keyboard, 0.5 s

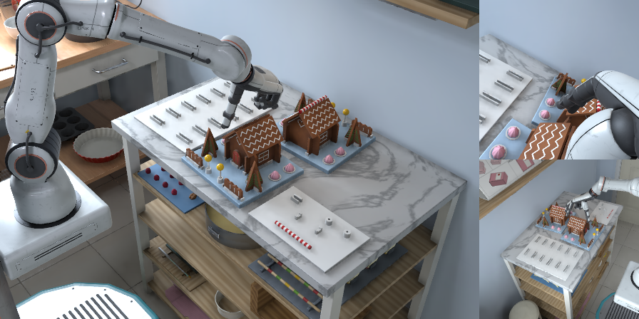R 29 860 1352, -13 98 18, 71 -4 70, 136, tips 21 -16 175, 33 143 179, 9 149 178, -14 57 93, -30 55 84. Base. Camera 1031, 1 61 79, 100 -1 0

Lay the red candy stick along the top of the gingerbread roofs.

> r8 middle 0 -4 1
